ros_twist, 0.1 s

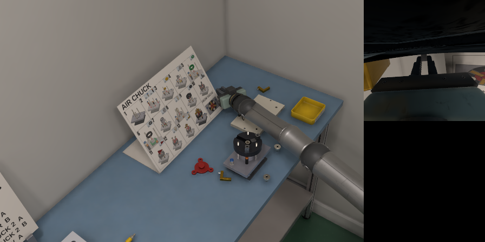R 993 10 35, 96 -7 -27, 7 100 0, 14. Base. Camera -197 790 1256, 64 -31 -70, -51 -85 -9

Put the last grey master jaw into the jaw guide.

twist: {linear: {x: -0.004, y: -0.001, z: 0.122}, angular: {x: 0.00, y: 0.00, z: 0.00}}
gripper: {position: 0.006}
cmd_vel: {linear: {x: 0.000, y: 0.000}, angular: {z: 0.00}}
